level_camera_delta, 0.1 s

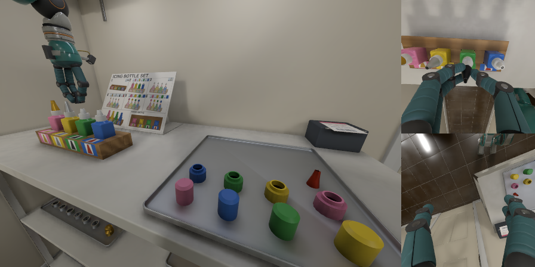R 429 -161 -66, 1 100 0, -78 0 63, 126, tips 0 -75 146, 12 74 147, -12 74 147. L -386 36 436, 1 100 0, 93 -1 -36, 8, tips 0 12 146, 12 -13 146, -12 -13 147. Base. Head 39 20. Camera 206, 0 34 94, 100 0 0

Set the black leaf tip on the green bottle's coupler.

R500500500i500500500m500500500 L502507500500500500492t500491497i500507498m500507497 B500500500
